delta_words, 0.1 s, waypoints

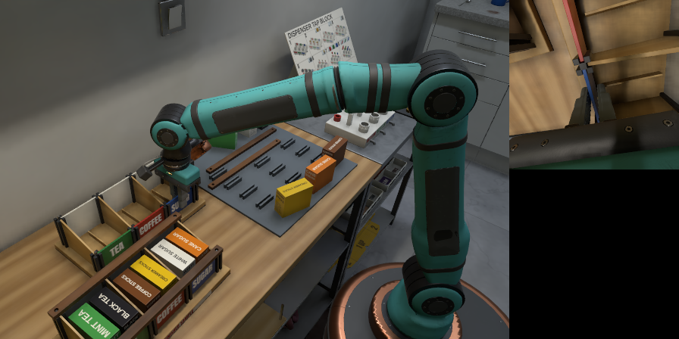R -154 729 788, 1 100 0, -80 0 60, 12. Camera 780, 3 62 79, 100 -5 0

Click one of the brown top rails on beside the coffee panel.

R right 1 up 25 away 2 tipaway 0
